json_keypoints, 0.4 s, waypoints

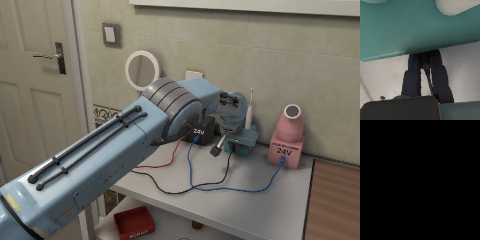R 820 -148 42, 45 1 -89, 0 -100 -1, 11. Base. Camera -16 -365 522, 81 41 -42, 45 -89 2
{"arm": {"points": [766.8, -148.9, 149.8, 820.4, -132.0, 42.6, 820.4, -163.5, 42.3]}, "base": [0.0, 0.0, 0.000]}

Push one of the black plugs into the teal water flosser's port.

{"arm": {"points": [774.3, -149.2, 148.8, 831.4, -137.7, 43.3, 831.7, -158.1, 43.2]}, "base": [0.0, 0.4, 0.000]}
